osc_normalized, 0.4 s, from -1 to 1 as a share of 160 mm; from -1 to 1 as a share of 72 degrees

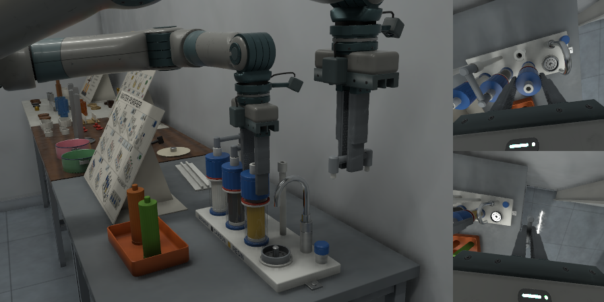R 753 -220 252, 0 0 -100, 30 -95 0, 10. L 650 5 149, 0 0 -100, 19 -98 0, 57. Base. Camera 476 -868 468, 13 95 -27, 99 -15 -4

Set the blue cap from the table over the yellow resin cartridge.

[0.000, 0.000, 0.000, 0.000, 0.000, 0.000, 1.00, 0.001, 0.005, -0.002, 0.000, 0.000, -0.480, -0.13, 0.000, 0.000, 0.000]
